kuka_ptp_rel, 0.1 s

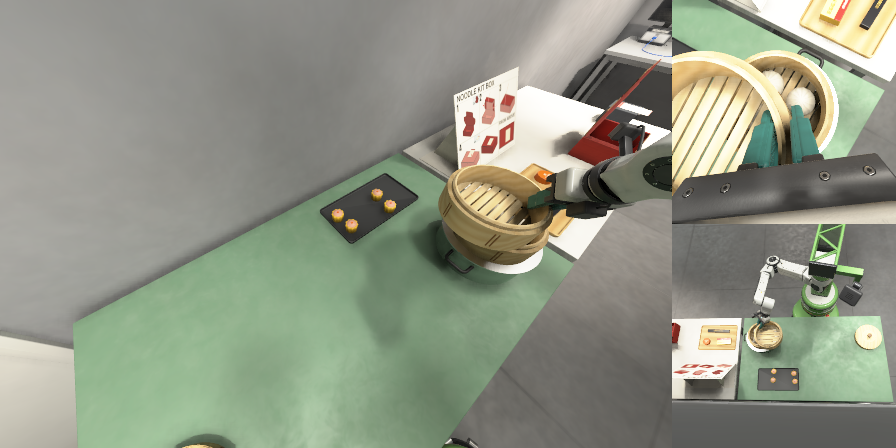R joints 114 79 -84 121 -118 78 44, 631 -360 235, 41 -31 -86, -61 -79 0, 19. Torso joints 463. Base. Head -24 52. Camera 511 164 577, 56 -25 -79, -41 -91 0

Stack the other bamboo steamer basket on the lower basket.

PTP_REL {A1 0.62, A2 -0.28, A3 -0.13, A4 -1.81, A5 0.27, A6 -1.03, A7 -1.73}
GRIP(11.5)
